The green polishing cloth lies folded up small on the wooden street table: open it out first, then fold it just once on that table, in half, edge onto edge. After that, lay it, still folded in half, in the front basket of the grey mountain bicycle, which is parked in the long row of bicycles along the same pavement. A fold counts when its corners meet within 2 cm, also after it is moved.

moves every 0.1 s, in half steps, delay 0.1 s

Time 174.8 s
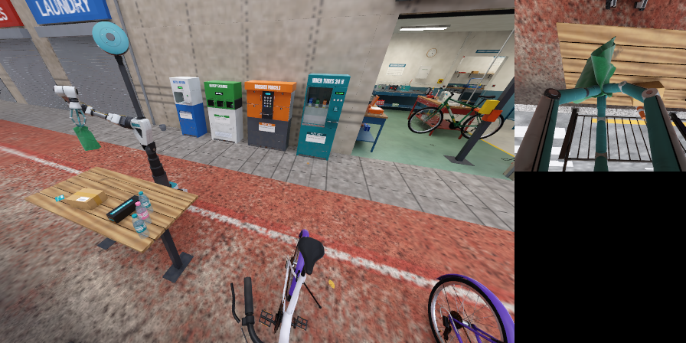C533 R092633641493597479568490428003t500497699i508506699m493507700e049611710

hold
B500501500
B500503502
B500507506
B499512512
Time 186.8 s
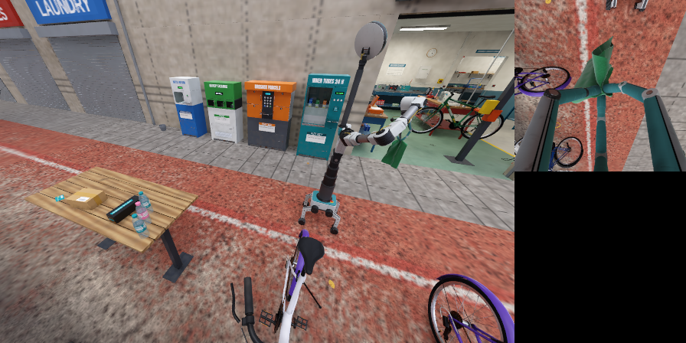C533 R794633579521598492574490567003t500497699i508506699m492507700e724611537

B512500500
B515500500
B519500500
B523500500
B527500500
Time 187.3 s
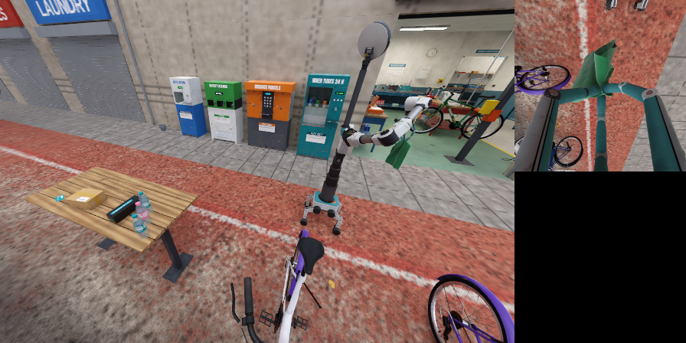C533 R802633576521598492574490567003t500497699i508506699m492507700e732611534

B531500501
B534501501
B537501500
B540500500
B543500500
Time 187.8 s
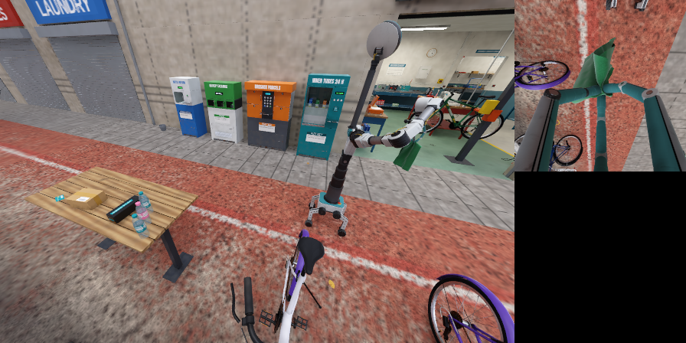C533 R819633570520598492574490567003t500497699i508506699m492507700e749611528

B546500501
B549500500
B552500500
B555500500
B558501501
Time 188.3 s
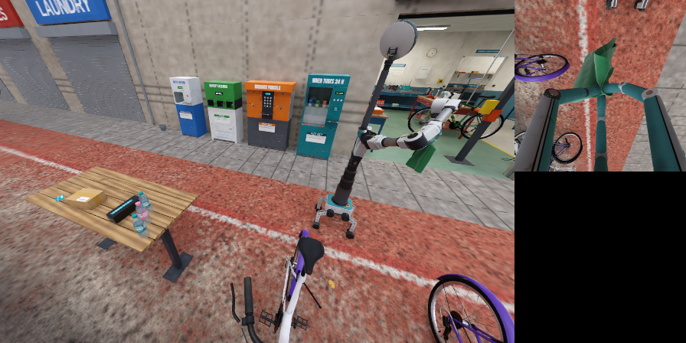C533 R843633561521598492573490567003t500497699i508506699m492507700e773611518

B560500501
B562500501
B565500500
B567501500
B569501500
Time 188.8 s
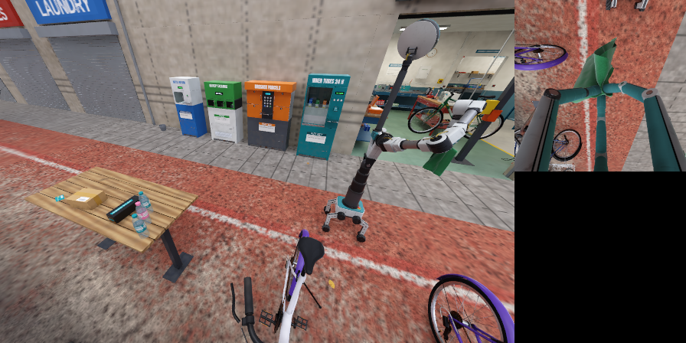C533 R873633550521598492573490567003t500497699i508506699m492507700e803611507

B571500501
B573500501
B574500501
B576501501
B577500501
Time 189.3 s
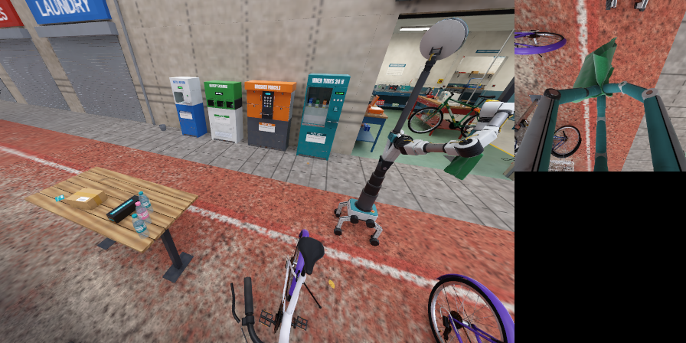C533 R909633537521598492573490567003t500497699i508506699m492507700e839611494

B578500500
B579500500
B580501500
B581501501
B581501501
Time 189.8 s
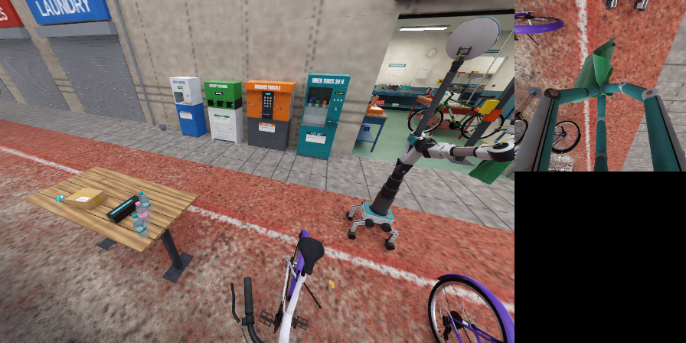C533 R947633523521598492573490568003t500497699i508506699m492507700e877611480

B582500501
B582500501
B582500501
B581500500
B581500500
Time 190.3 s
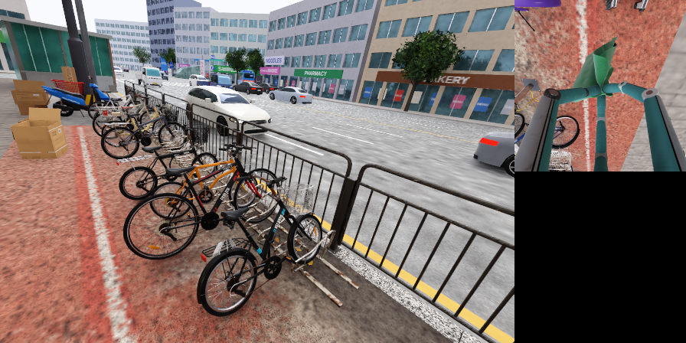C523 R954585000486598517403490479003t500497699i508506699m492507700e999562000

B580501501
B580501501
B579501501
B578500500
B576500501
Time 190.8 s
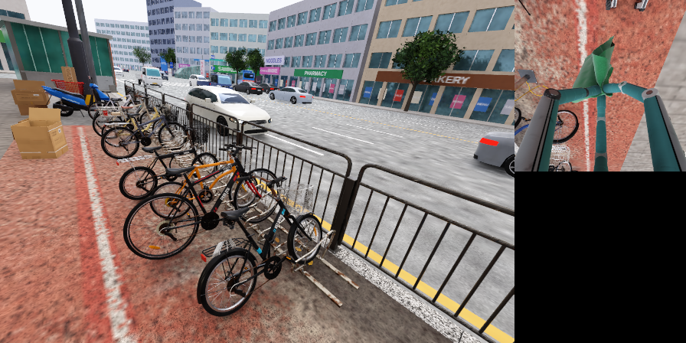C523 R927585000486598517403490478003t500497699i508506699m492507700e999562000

B575500501
B574500501
B573500500
B571500500
B569501500
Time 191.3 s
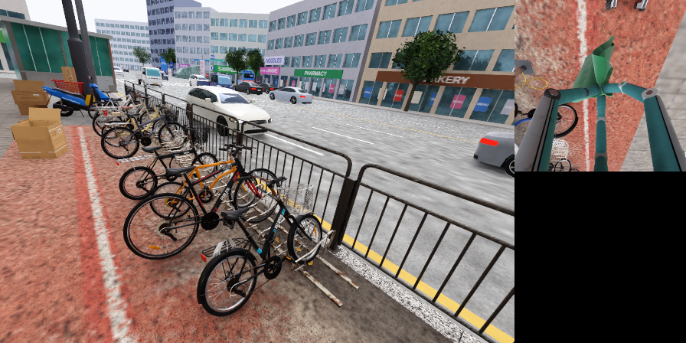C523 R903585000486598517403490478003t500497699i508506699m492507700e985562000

B567501501
B564501501
B562500501
B559500500
B557500500
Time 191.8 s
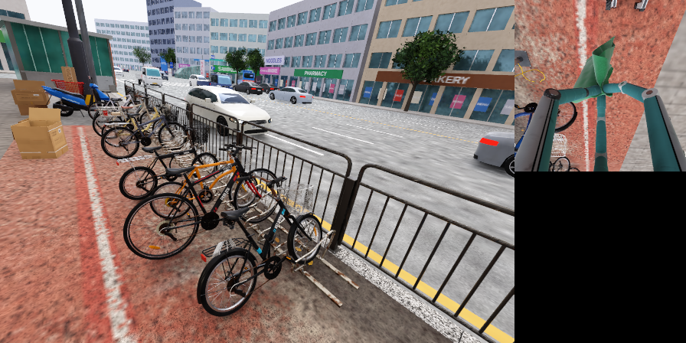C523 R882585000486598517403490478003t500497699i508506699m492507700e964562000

B554500500
B552500501
B549500501
B546500500
B543500500
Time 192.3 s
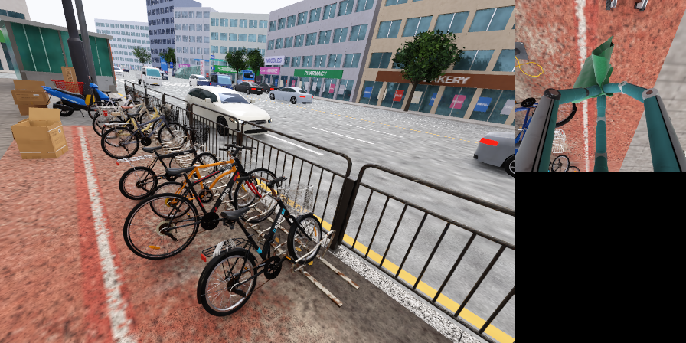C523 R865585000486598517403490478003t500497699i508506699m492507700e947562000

B539500500
B536501501
B533501500
B530500500
B526500500
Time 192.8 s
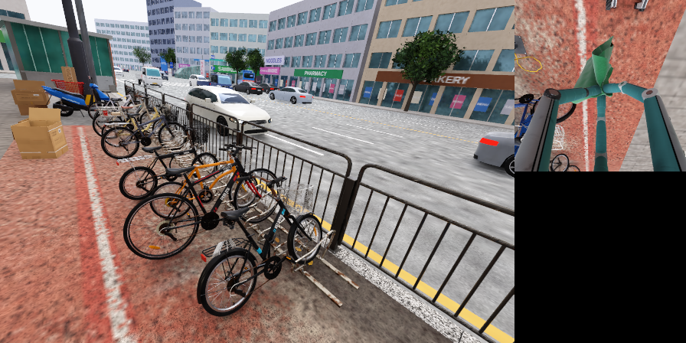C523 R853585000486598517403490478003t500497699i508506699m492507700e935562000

B522500501
B519500500
B515500500
B512500500
B508500500
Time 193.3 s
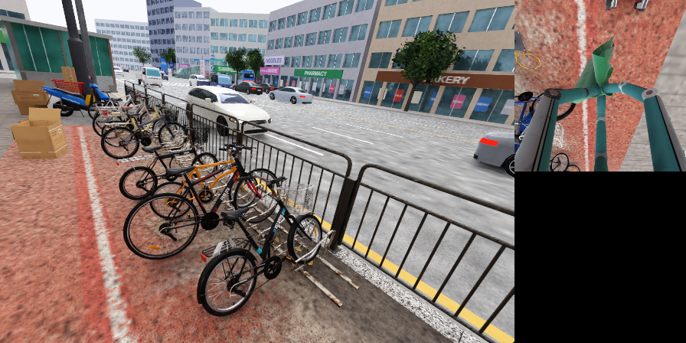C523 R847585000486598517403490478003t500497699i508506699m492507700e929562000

hold
B502500500
B503500500
B506500500
B510500500
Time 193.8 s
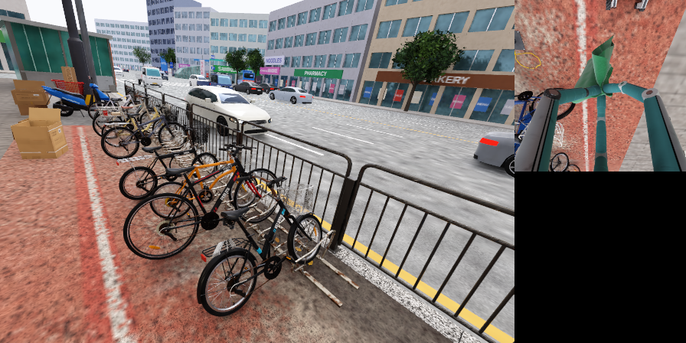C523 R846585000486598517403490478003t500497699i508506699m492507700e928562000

B514500500
B518500500
B521500500
B525500500
B528500499
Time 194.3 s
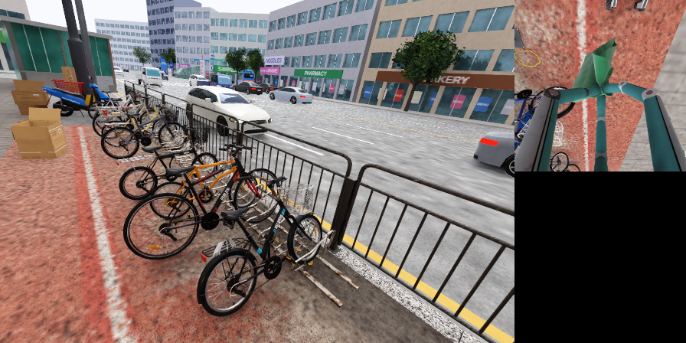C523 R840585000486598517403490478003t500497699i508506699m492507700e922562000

B531500499
B535500499
B538500500
B541500500
B544501500
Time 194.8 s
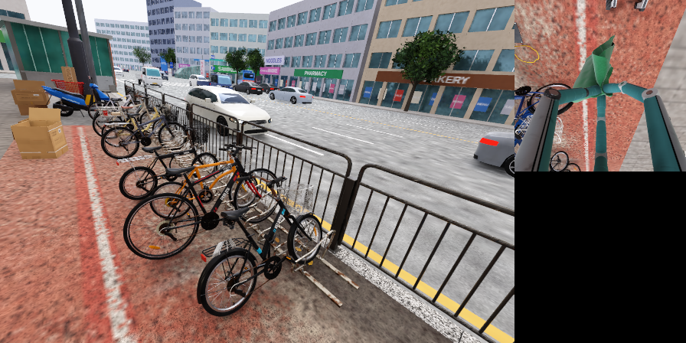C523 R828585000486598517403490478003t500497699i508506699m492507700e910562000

B548501499
B550500499
B553500499
B556500500
B559500499
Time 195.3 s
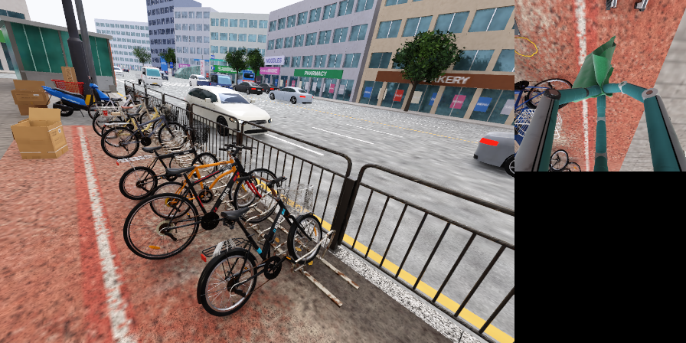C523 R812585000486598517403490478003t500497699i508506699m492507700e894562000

B561500499
B563500499
B565500500
B567500499
B569501499
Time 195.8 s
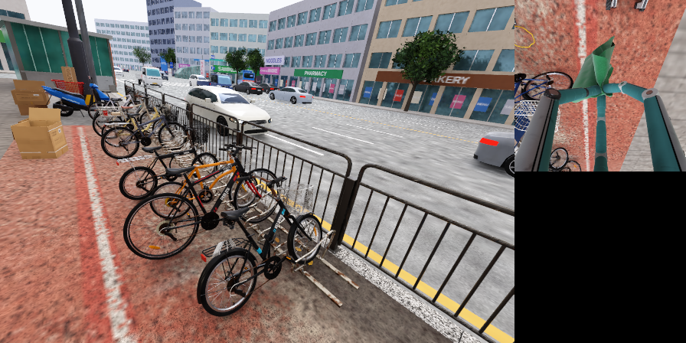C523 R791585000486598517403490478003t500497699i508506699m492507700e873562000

B572501499
B573500499
B575500499
B576500499
B577500499
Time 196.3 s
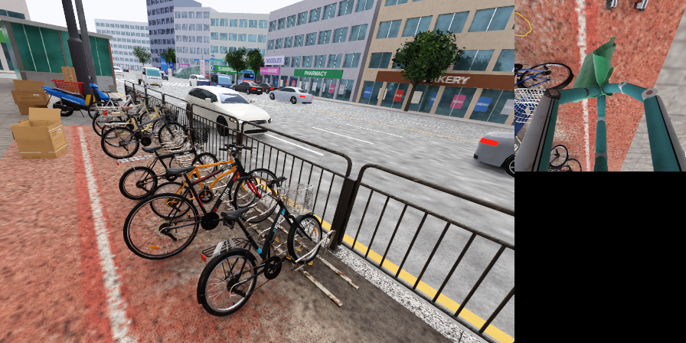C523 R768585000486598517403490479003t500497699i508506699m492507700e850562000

B578500499
B579501499
B580501499
B581500499
B582500499
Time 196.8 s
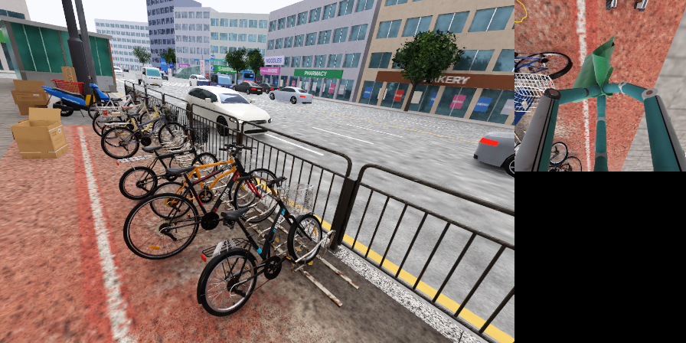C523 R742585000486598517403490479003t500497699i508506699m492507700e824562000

B582500499
B581500499
B581500499
B581500499
B581501499
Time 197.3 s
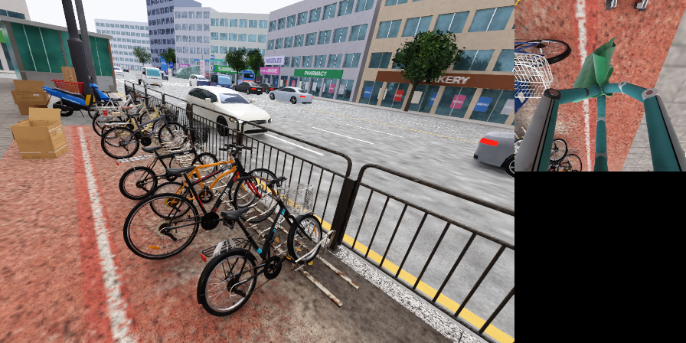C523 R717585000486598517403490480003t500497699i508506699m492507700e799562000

B581501499
B580501499
B579500499
B578500499
B577500499
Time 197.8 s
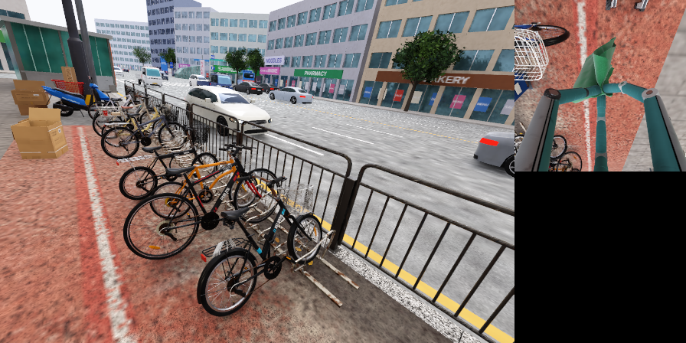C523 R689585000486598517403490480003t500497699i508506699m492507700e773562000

B575500499
B574500499
B572500499
B571500499
B569500500
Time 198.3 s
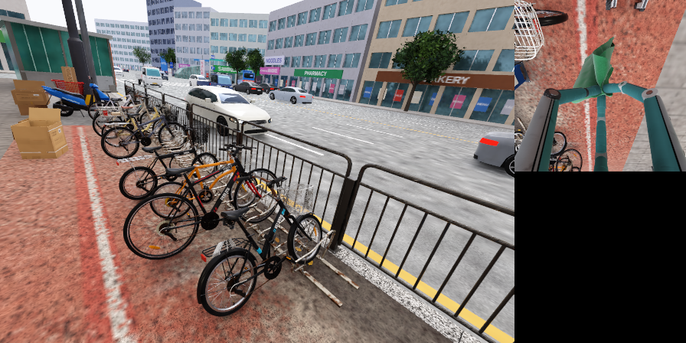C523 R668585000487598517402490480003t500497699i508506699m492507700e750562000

B567501500
B564501499
B562500499
B560500499
B557500499
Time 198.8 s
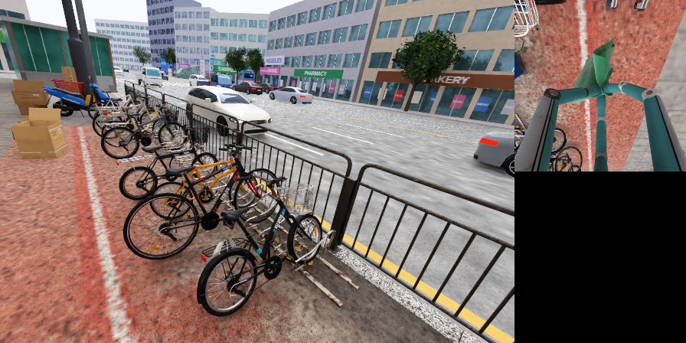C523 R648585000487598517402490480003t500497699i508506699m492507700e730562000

B555500499
B552500500
B549500500
B546500499
B543500499
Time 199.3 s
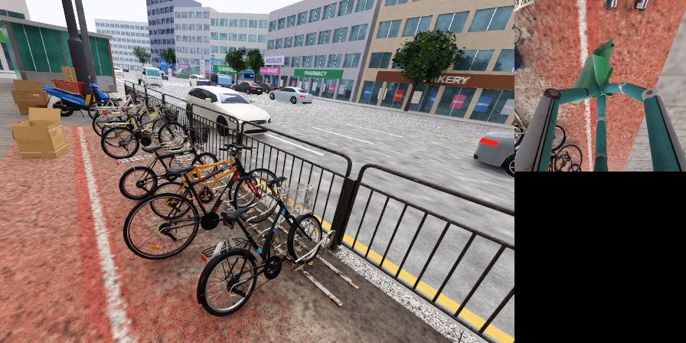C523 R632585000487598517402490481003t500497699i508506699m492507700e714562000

B540501500
B537501500
B534500499
B530500499
B526500500
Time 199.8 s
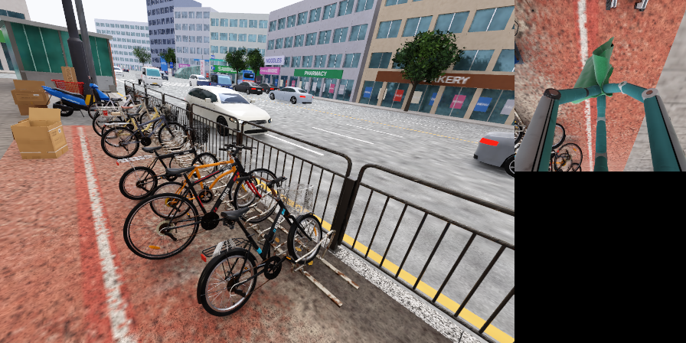C523 R621585009487598517402490481003t500497699i508506699m492507700e703562008

B523500500
B520500500
B516500500
B513500500
B509500500
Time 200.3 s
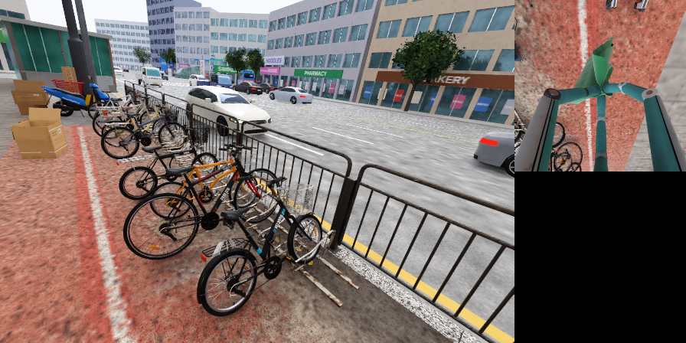C523 R615585016487598517402490481003t500497699i508506699m492507700e697562016

B505500500
B502500500
B503500500
B505500500
B509500500
